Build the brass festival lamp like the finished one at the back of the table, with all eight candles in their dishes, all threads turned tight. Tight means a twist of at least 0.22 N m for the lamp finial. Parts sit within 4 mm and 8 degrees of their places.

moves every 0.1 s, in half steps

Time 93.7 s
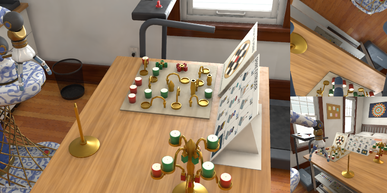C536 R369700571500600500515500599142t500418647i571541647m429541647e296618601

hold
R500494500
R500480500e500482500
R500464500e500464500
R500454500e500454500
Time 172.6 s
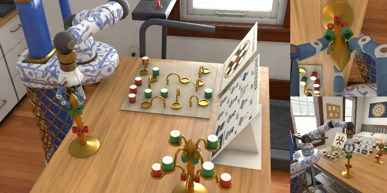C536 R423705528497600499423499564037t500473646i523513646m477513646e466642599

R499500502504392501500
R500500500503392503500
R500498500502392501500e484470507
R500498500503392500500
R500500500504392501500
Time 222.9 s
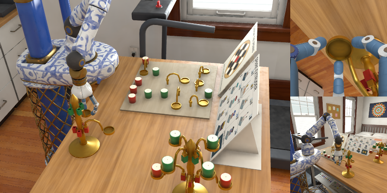C536 R424739557499600500523500403047t500469647i528516646m472516646e455622609

hold
hold
hold
hold
R505480504
R514462508
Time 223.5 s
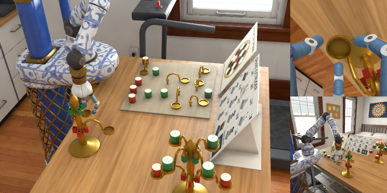C536 R424738558499600500523500403057t500464647i531518646m468518646e455621610

R541464523e513480551
R568474537500498500500t500499500e523482567
R591476550e524482581
R603476557500496500500e522484590
R607476561e518488592
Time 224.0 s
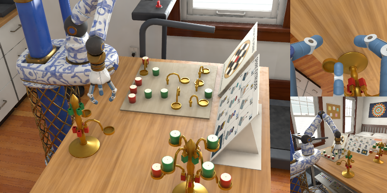C536 R443730568499600499525499403057t500463647i531518646m468518646e460616629

R610476561501498498500t500499500i501501500m499500500e512492590
R612476562501498498500e509498584
R609478562501496498500e508502579
R609484565
R610490568501498498500i501500500
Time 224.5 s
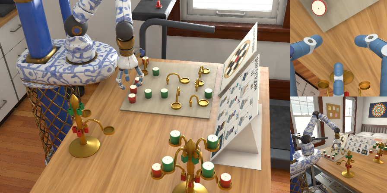C536 R475724587499600499527500404059t500462647i532519646m468518646e463616652

R607496571501496498500
R605502574e513522557
R602510574501498498500e519528553
R601516576501498498500e519532549
R599522578501496498500e519534544
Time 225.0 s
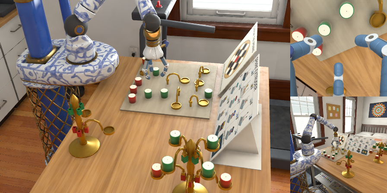C536 R499725605499600500529500404059t500462647i533519646m468518646e467622668

R597526581e520538542
R594532581e523542539
R591536581501496498500e522544536
R590536580e522546530
R583534575e523548526
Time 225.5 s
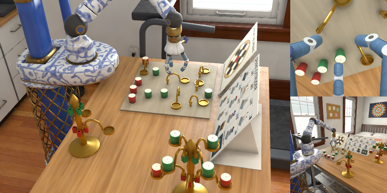C536 R526734629499600500532500405059t500462647i533519646m468518646e473634678

R572530563501498496500e519544521
R560524553
R544518538501498498500
R531512525
R517506511
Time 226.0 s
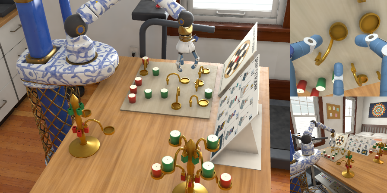C536 R538739640499600500533500406059t500462647i533519646m468518646e477643682

hold
R500500500
hold
R500502500t500503500i498499500m502499500
R495516496t500503499i496498499m504498499
R492532494500502500500t500509498i489494497m511494497
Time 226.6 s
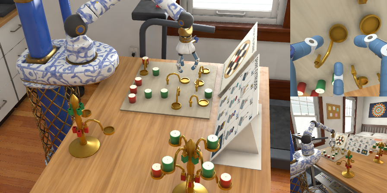C536 R538741641500600500533500406056t500464646i531518646m469518646e478644682

R495548496500502497500t500502500i498499500m502499500
R497556500t500506499i493496499m507496499
R497558500t500496501i504503502m495503502
R498552499501500498500e513530500
R500542500i505503501
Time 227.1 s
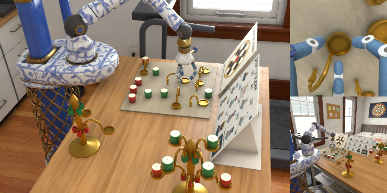C536 R538756640501600501532500405051t500466646i529517646m471517646e481651681

R500528500500500497500
R500514500
hold
R500500500
hold
Rt500502500i498499500m502499500
R500502500t500504500i496498500m504498500
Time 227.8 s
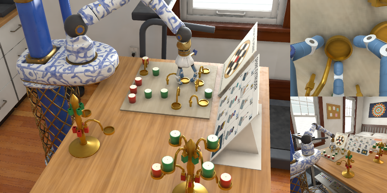C536 R538759640502600500532500405054t500465646i530518646m470517646e482653681

Rt500504500
Rt500504500i496498500m504498500
Rt500504500i496497500m504498500
Rt500499500i500499500m504498500
R500504500t500499500i501500500m504498500
Rm504498500
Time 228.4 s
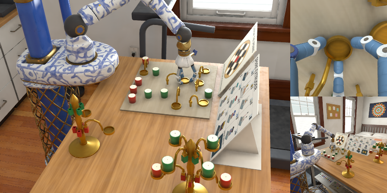C536 R538759640502600500532499405045t500469646i527516647m474514646e482653681

Rm504498500
Ri499499500m500501500
Rt500507498i490494497m509495497
Rt500514495i482489492m517491492
Rt500519493i477487489m523487489
hold
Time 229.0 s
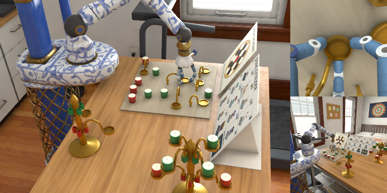C536 R538759640502600500532500405041t500470646i525514646m477513645e482653681

R500496500m521488490
R500486500m520488490
R500470500
R500456497
R496438492500502503500
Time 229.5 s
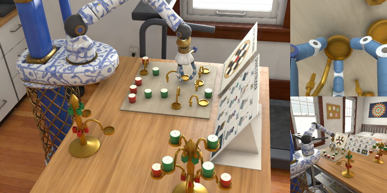C536 R538754640502600500532500405040t500471646i525515646m477513646e480649681

R488424480499506504500
R467438445499518504500e490468487
R448462409500528503500e500474472
R434478388502534501500e507478457
R431482382500536500500
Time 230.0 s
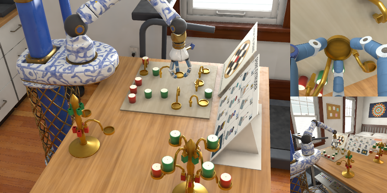C536 R530741626500600500518500402040t500471646i525515646m477513646e479640676

R429482384499536502500
R431482385499534502500
R431482385499534502500e512496438
R432482383499536502500i479486489e514504434
R432482383499536502500e512506428
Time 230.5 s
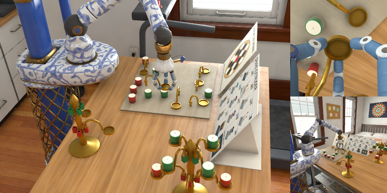C536 R511736595501600500485501401040t500471646i524515646m477513646e481638659

R429482384499536502500e510506421
R429482384499534502500e507510415
R431482385500534500500e504514413
R432484383500536500500
R432482383499536502500
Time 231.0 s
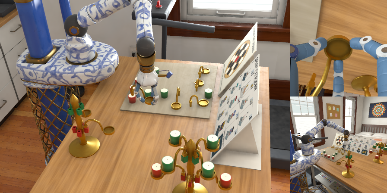C536 R491732561500600501451501413040t500471646i525514646m477513646e482640636

R431482385499534502500
R431482385497534500500e480524401
R431482385498536499500e475532400
R431482385500536500500
R429482384499534502500
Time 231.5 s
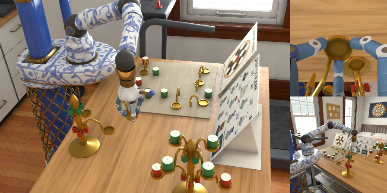C536 R473727530500600501426501433040t500471646i525514646m477513646e476647608

R427484387497534500500
R419486393498536499500
R410488402498538499500e423538407
R397490414498536499500
R388494428497536500500
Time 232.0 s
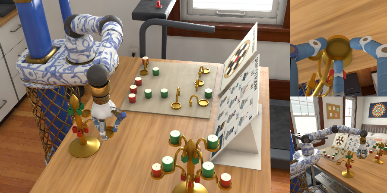C536 R453724505500600501409500458040t500471646i525514646m477513646e456656583

R381496440497536500500
R384502453498532499500
R404516479498526499500i479487490m520487490
R429530505500520500500
R465532521499512502500e521502509
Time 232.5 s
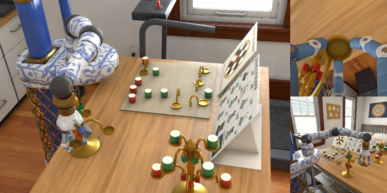C536 R424727493501600500401501487040t500471646i524514646m477513646e440660573

R488528524e531502512
R499516517e524502509
hold
hold
hold
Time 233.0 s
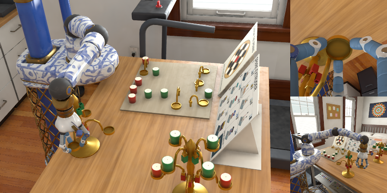C536 R422731497500600500401500489040t500471646i524515646m477513646e444660574

R502498501
hold
R499502504503500500500
R496506512504504498500t500518493i480486490
R493510515504504498500
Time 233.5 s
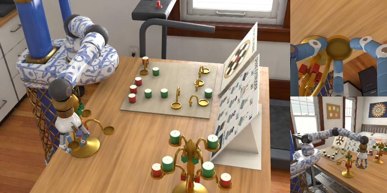C536 R422732498500600501401500490040t500471646i524514646m477513646e444660574

R496510512503504500500
R497510507503502500500
R497508503
R499506502
R500506500
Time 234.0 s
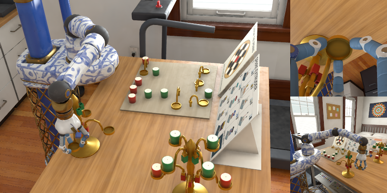C536 R421735500501600503400501492040t500471646i525514646m477512646e445661574

R502506501
hold
hold
hold
R500506500
R500514500
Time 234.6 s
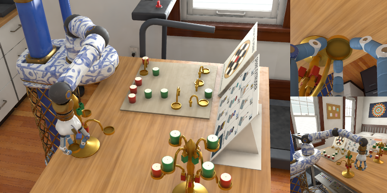C536 R421736500501600503400501492040t500471646i525514646m477512646e445662574

R500518500
R500516500499500502500t500514495i485489493m516490493
R500510500t500505498i495496498m506497498
Rt500499500i501500500m499500500
Rt500499500i501501500m499500500
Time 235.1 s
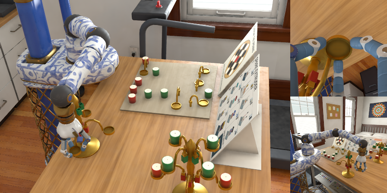C536 R421739499500600502400500492044t500469646i526515646m475513646e445663574

Rt500499500i501501500m499501500
Rt500498500i501501500m498501500
Rt500495500i504502500m495503500
Ri504502500m494504500
Rt500498500
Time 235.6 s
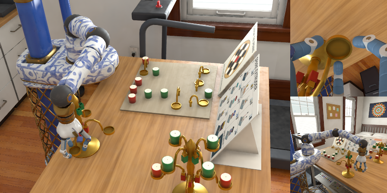C536 R421739499500600502400500492053t500464646i529517646m471516646e445663574

Ri502501500
hold
hold
R500478497
R500456490500498500500t500498500i502501500m499501500
R505442471497492500500
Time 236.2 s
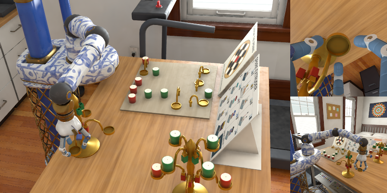C536 R421736499500600502400500491056t500464646i531518646m468518646e444661574

R515442459496484499500
R534462474497464500500
R557486500498444499500
R571498514500434500500e539496519
R571500517500432500500e541498520
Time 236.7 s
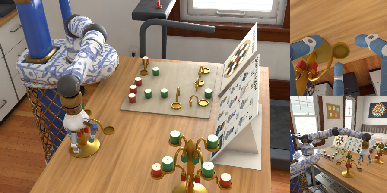C536 R430727494500600500408500461060t500462646i533519646m467519646e444659575

R569500517500432500500e539494521
R569500520500432500500
R565500524500432500500
R564502529501432498500
R560502533500432500500
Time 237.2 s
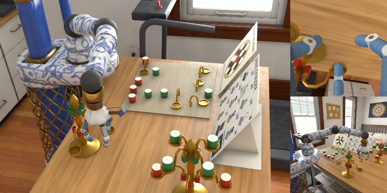C536 R450727500500600500455500411060t500462646i533519646m467519646e454656581

R558504536502432501500
R554504541502434501500e537484537
R550506546500434500500e540482543
R549506550501432498500
R546506555503432500500
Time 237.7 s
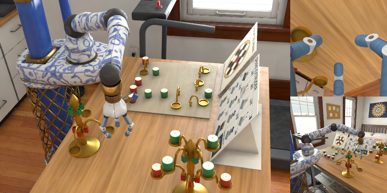C536 R464729512500600500515500401060t500462646i533519646m467519646e464651592

R544506556502432501500
R544506556500432500500
R546508558500432500500e523476544
R544508556502432501500e522480543
R544508556502432501500e517478542
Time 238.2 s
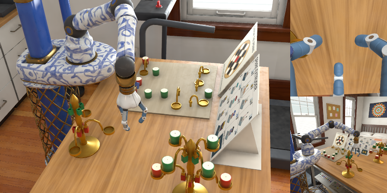C536 R475731526500600500566499425060t500462646i533519646m467519646e470643604

R544508556502432501500
R544508556500432500500
R544506556500432500500
R544506556502432501500
R546508555502432501500e506484533
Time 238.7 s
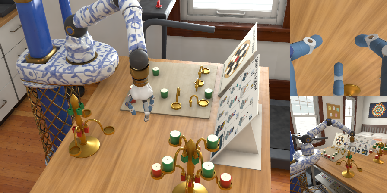C536 R488733542500600500599500485060t500462646i533519646m467519646e472636614

R544508556500434500500e506486533
R544508556501434498500e503484531
R544508556501432498500
R544508556502432501500
R544508556502432501500
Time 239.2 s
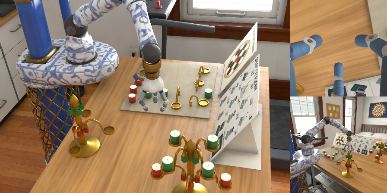C536 R500735557500600500589500546060t500462646i533519646m467519646e473632622

R546506558500432500500
R544506556500432500500
R544508556500434500500e504494524
R544508556500434500500e505498522
R543508555500432500500e503498518
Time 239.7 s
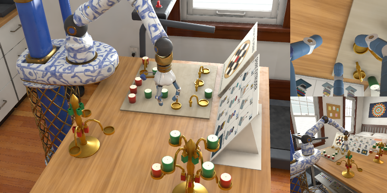C536 R510737571500600500551500586060t500462646i533519646m467519646e473630629

R543508555501434498500e503498515
R541508551501438498500
R538506546500446500500
R530504537500456500500
R521502528500468500500
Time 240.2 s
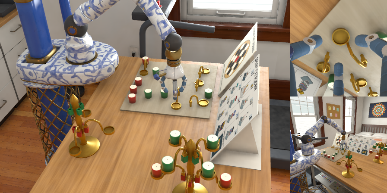C536 R521739585500600500497500600060t500462646i533519646m467519646e474629632

R513502518500478500500
R508502509500488500500
hold
hold
hold
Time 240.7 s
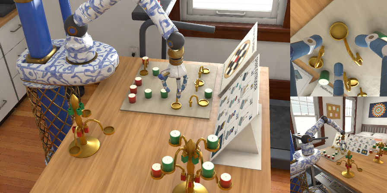C536 R524740588500600500483500598060t500462646i533519646m467519646e475630632

R498516499m501500500
R498534499t500505499i493496499m507496499
R498548499t500502500i499499500m502499500
R498556499498500499500t500504499i495497499m504497499
R499558502t500510498i488493497m512493497e520532498
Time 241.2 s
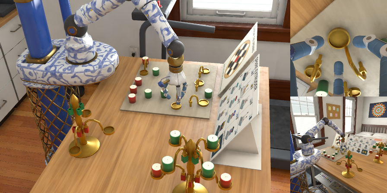C536 R523751588500600499483501599051t500466646i529516646m472516646e477634630

R497552500497500500500t500500501i501501501m499501501
R498540499
R500528500
R500514500
hold
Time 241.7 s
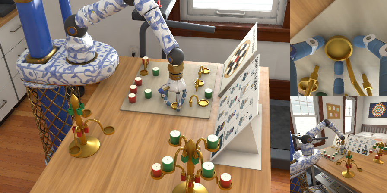C536 R523759588500600498483502599053t500465647i530517647m471517646e481640630

Rm498501500
hold
Rt500503500i497498500m502499500
Rt500505500i496497500m503498500
Rt500505500
Rt500505500i496497500m504498500
Rt500501500i496498500m504498500
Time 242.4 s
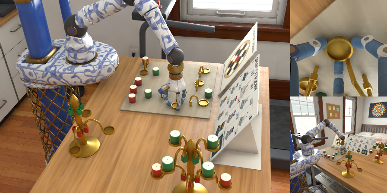C536 R523759588500600498483502599045t500471647i527515647m474516646e481640630

Ri495497500
R500502500t500507498i492495497m507495498
Rt500515494i484491492m515491493
Rt500521491i477487488m522487489
Rm522487489
hold
Rt500518493i479487490
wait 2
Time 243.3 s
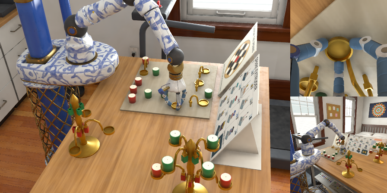C536 R523759588500600498483502599041t500472646i524514646m475515646e481640630

R500494500
R500486500
R500472500
R498460499
R494440498503500500500
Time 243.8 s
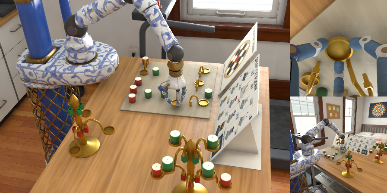C536 R523754588500600498483502598041t500473646i524514646m475515646e479637631

R483426496503504500500
R444436490503514500500i479488490m521485489
R403456483503524500500e452442502
R380470477502530501500e449444500
R371476478502532501500e445448494
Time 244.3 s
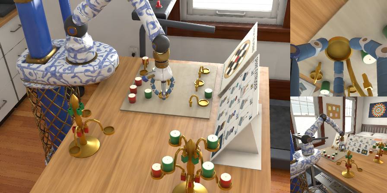C536 R505740584501600500498500600041t500472646i524514646m475515646e467622631

R371478478502532501500e444452490
R370478477502532501500e444456490
R370478477500532503500
R370478477500532503500
R370478477502534501500
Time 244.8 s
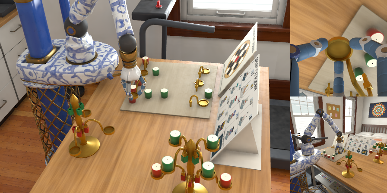C536 R471734578501600500527500596041t500472646i524514646m475515646e452610629

R368478476502534501500
R368478476500532503500e451478491
R370478477500532503500e455484492
R370478477500532503500e456486488
R368478476500532503500e457490483
